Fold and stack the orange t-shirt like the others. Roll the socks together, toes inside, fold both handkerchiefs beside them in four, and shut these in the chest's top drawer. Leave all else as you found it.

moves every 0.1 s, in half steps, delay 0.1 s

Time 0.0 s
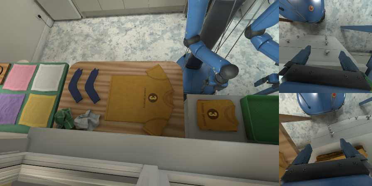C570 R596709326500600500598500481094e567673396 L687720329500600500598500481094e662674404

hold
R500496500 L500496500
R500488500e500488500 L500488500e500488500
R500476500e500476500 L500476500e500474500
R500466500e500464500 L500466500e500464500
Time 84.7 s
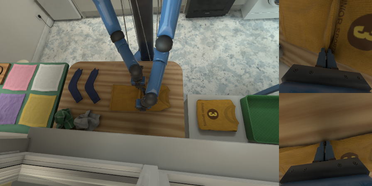C570 R477721337500600493600500492008e444670413 L474719299460592502591540493008e520648373

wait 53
R500500500 L500496500
R500496500501500497500 L500492500
R499488503499500494500 L500486500
R499478503498500492500 L500480500498498501500
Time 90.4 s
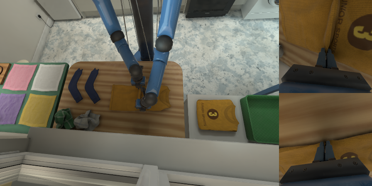C570 R477721337500600493600499492008e444670413 L474718299460592502591540493008e520649373

R500472500497500490500 L500474500
R500468500496500488500 L500470500
R500464500495502487500 L500468500
R500464500497502486500 L500468500
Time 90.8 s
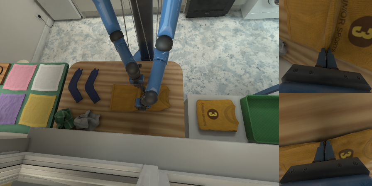C570 R477715337508599490599492492008e442671415 L474713298460591500591540493008e520650374

R500466500498500487500 L500468500498500501500
R500466500496500488500 L500468500
R500466500495500487500 L500468500
R498466501497500486500 L499468498498500501500
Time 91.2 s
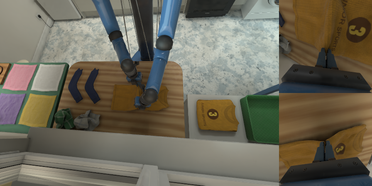C570 R477707337517598488598482492008e440671417 L474706299459591500591541493008e521651375

R498466501497500486500 L499468498
R500466500496500488500 L500470500
R500468500497502490500 L500472500499498498500
R501474502497500490500 L500476500
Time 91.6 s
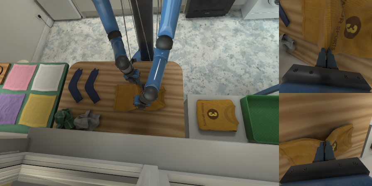C570 R477700337527595485596472493008e438672417 L474699298459591499591541493008e521651375

R501482502498500492500 L498484501498500501500
R500490500 L500490500
hold
R500498500 L500498500
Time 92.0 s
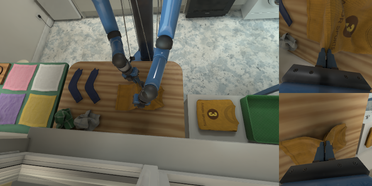C570 R477696337532593483594466493008e438672418 L474696298459591498591541493008e521651376

hold
R500498500499500498500
hold
hold
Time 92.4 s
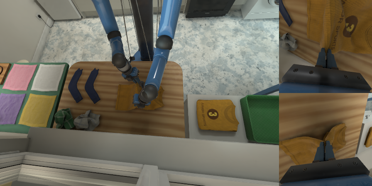C570 R477695337533593483594466493008e438672418 L474695298459591498591541493008e521651376

hold
R501494502 L500494500
R501484502e500484500 L500484500e499484498
R500472500e500468500 L500470500e499468498
R500460500e500458500 L500460500e500458500
